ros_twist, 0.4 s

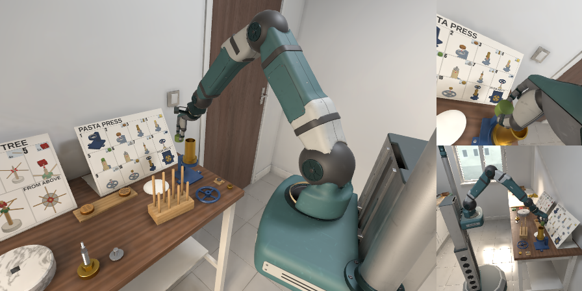R 640 -237 1089, 14 16 -98, 77 -64 0, 17, tips 15 25 124, 16 69 125, 6 44 63. Base. Camera 78 519 1528, 39 -80 -45, -88 -47 8

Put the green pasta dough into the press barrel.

twist: {linear: {x: -0.072, y: -0.076, z: 0.017}, angular: {x: 0.00, y: -0.01, z: -0.16}}
gripper: {position: 0.002}
thumb: {thumb_x: 0.000, thumb_y: 0.000, thumb_z: 0.000}
index: {index_x: 0.000, index_y: 0.000, index_z: 0.000}
middle: {middle_x: 0.000, middle_y: 0.000, middle_z: 0.000}
cmd_vel: {linear: {x: 0.000, y: 0.000}, angular: {z: 0.000}}
